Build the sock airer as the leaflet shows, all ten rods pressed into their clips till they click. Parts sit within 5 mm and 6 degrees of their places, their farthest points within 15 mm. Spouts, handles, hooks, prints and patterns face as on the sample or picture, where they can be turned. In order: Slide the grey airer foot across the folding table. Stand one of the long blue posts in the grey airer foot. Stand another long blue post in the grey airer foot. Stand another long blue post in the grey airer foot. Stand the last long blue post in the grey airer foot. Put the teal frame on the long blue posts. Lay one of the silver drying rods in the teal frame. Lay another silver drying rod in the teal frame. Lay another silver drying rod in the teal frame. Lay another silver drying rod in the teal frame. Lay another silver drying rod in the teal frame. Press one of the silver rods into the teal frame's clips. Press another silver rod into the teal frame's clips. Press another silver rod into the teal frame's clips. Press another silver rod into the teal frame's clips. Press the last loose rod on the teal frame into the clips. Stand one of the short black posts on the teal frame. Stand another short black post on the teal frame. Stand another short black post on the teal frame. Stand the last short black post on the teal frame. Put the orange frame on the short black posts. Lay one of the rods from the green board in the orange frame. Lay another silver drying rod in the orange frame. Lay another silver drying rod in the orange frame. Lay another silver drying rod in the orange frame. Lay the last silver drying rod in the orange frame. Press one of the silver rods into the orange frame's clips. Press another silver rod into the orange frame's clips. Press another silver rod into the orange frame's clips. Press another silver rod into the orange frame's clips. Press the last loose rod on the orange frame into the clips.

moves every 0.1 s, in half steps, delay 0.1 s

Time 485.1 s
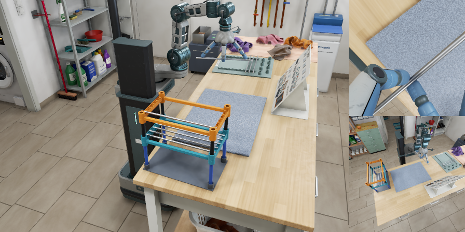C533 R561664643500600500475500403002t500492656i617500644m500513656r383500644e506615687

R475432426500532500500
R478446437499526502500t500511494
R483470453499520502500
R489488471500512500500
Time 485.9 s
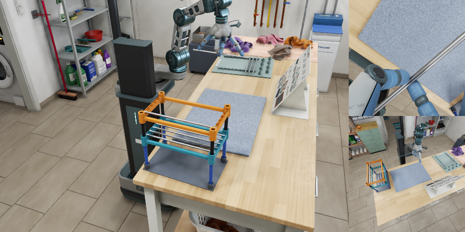C533 R555652629500600500455500411002t500492656i617500644m500513656r383500644e510617676

hold
Ri493500505m500476484 B498500500
R500500500 B493500500
B485500501
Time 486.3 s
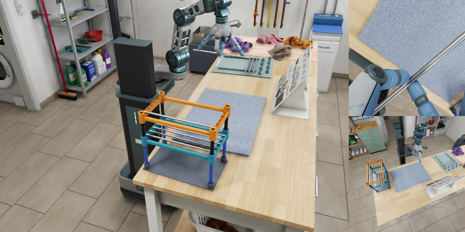C533 R555652628500600500455500411002t500492656i617500644m500513656r383500644e509617675

B476500502
B468500502
R499500497 B460500503
B454500503
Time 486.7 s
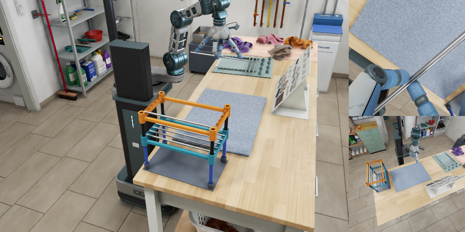C533 R550653616500600500456500410002t500492656i617500644m500513656r383500644e504617663

B448500504
B443500504
B438500504
B434500504
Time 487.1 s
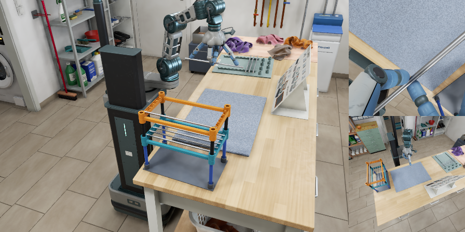C533 R541653594500600500456500410002t500492656i617500644m500513656r383500644e495617641

B432500505
B431499505
B430499505
B430500503
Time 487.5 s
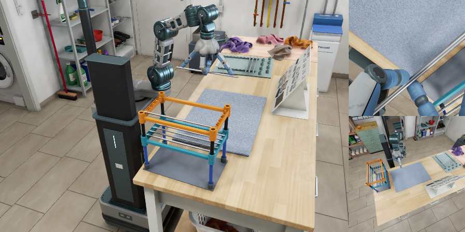C533 R531653567500600500458500409002t500492656i617500644m500513656r383500644e484617614

B432500502
B434500504
B437500505
B442500504
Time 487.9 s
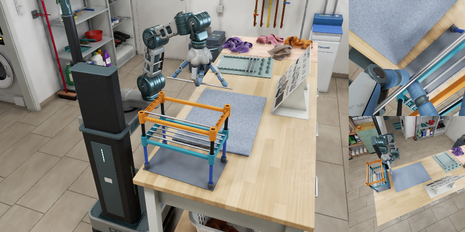C533 R521653541500600500459500409002t500492656i617500644m500513656r383500644e474617587

B447500504
B453500503
B460500503
B467500502
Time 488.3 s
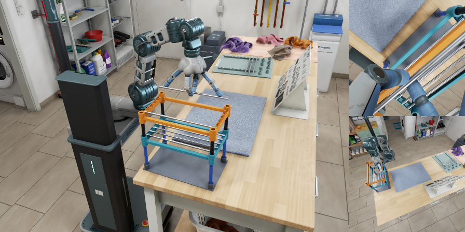C533 R514653522500600500460500409002t500492656i617500644m500513656r383500644e466617568

B474500502
B482500501
B491500500
hold
